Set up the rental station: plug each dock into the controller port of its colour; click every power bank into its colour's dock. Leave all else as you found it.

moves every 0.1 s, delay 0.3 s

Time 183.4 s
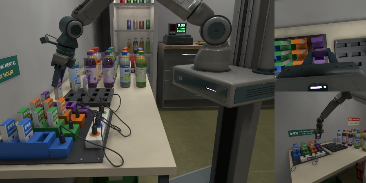C517 R421558454466594500498499600045e504451485

hold
R500507500
R500515500
R500520500
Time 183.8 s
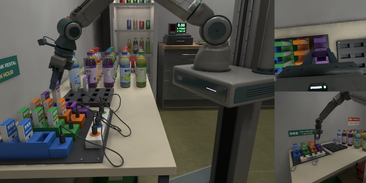C517 R420559453466594500498500600045e504452485

R500520500
R501521500
R500521500
R500519500
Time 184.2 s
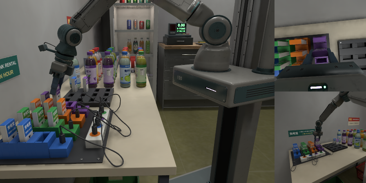C517 R420566453466594500498500600046e501456483

R500516500
R500514501
R500513501
R500506501
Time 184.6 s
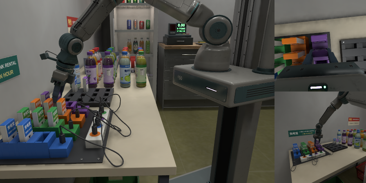C517 R420572452465594500498500600046e499459481

R500500501e500501506
R500498501
hold
hold
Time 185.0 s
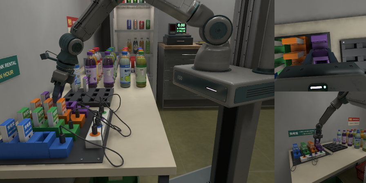C517 R420572452465594500498500600045e499458482

R500498500500500499519
hold
hold
hold
R500494500
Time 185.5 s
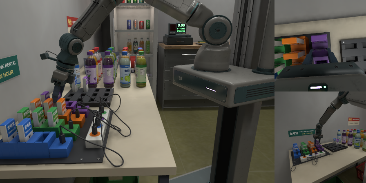C517 R420572452465594500498500600064e499458482

R500482501
R501474505
R502475511
R504481523
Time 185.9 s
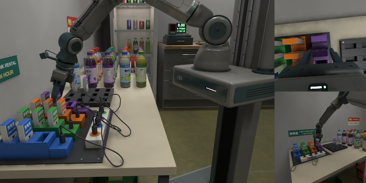C517 R420570452466594500498500600064e501456483

R506488536
R507493546
R507498550
R507501550e512499534
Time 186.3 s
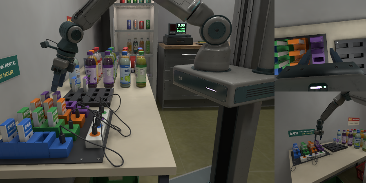C517 R421560460466594500498500600064e505450490

R507502550e512501534
R508502551e513502533
R508501550e514502532
R508501551e514504532
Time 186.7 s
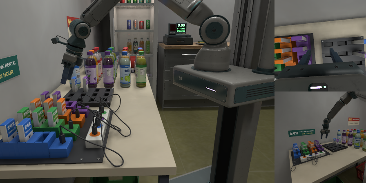C517 R425559481466594500498500600064e511449504

R507502551e514506531
R507504550e514508531
R507506549
R507507543
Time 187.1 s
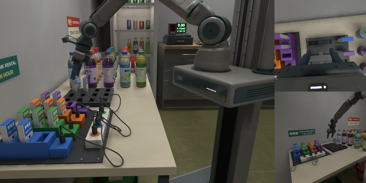C517 R428560503466594499498500600064e517451518

R505506533
R503504521
R501502509
hold
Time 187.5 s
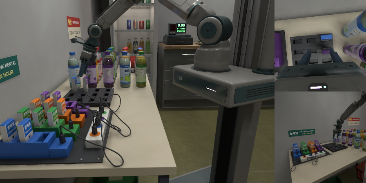C517 R432562523466594499498500600064e522455529

hold
hold
R500511500
R500522499
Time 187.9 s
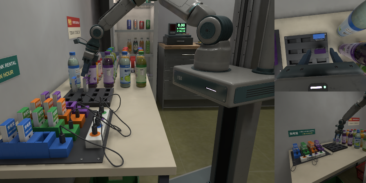C517 R432563526466594499498500600064e523456530

R499527499
R499523500
R501513500
R500504500
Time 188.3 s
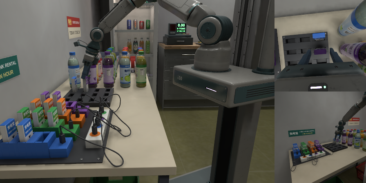C517 R432569526466594499498500600064e519460530

hold
R500500500500500500460
R500500500500500500460
R501499500500500500460
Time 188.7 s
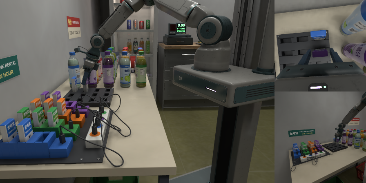C517 R432574526466594499498500600064e518462530

R500499500500500500490
R500499500500500500490
R500500500500500500490
hold
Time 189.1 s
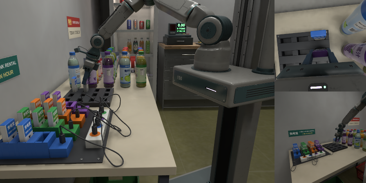C517 R432574526466594499498500600045e518461530

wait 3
R500485500e507493502
R500473497e511486501
R501472486
R501480471
R500486457
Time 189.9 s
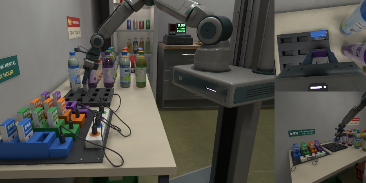C517 R432570526466594499498500600045e520459530

R500490448
R500493444
R500494443e490487465
R501493444e491489466
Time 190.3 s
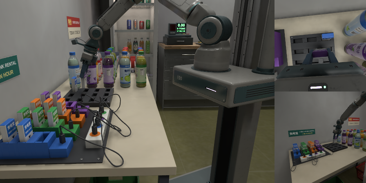C517 R432562512466594499498500600045e518450519

R501493444e492490464
R501493443e492492464
R500493444e493494464
R501494445e493496465
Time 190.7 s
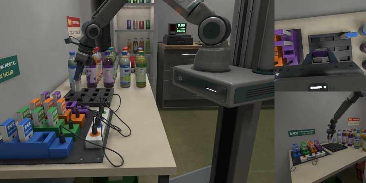C517 R432559488466594500498500600045e514445504

R501495447e494498467
R500501457e493501473
R500506471e493505480
R500506486e495504490
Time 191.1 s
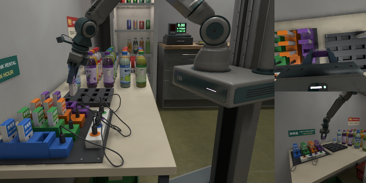C517 R432557463466594500498500600045e511443488

hold
hold
hold
R500507500
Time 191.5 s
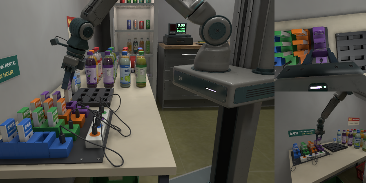C517 R432559453466594500498499600045e509444483

R500515499
R500520499
R500520500
R501521501
